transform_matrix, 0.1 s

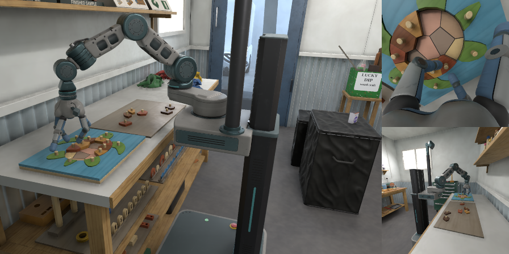R 524 279 861, 1 1 -100, 99 14 1, 26, tips 0 -22 158, 123 0 139, 0 23 157, -123 0 139. Base. Camera -183 1101 1309, 26 -89 -36, -96 -29 3
matrix: -0.135 0.991 0.009 0.524 0.991 0.135 0.010 0.279 0.008 0.010 -1.000 0.861; gripper: 0.026; thumb: 0.000 -0.022 0.158; index: 0.123 0.000 0.139; middle: 0.000 0.023 0.157; ring: -0.123 0.000 0.139
base: 0.000 0.000 0.000

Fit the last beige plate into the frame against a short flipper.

matrix: -0.104 0.995 0.009 0.525 0.995 0.104 0.009 0.256 0.008 0.010 -1.000 0.870; middle: 0.000 0.022 0.157; ring: -0.124 0.000 0.139
